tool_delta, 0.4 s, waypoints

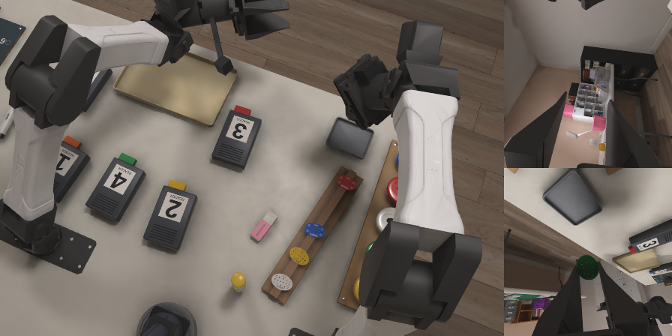R 189 749 377, -36 82 45, -76 3 -65, 27. L 54 678 530, 99 -11 11, 9 99 11, 56. Camera 881, 0 94 34, 100 0 0

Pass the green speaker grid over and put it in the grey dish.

R540484550497555500498 L500500500
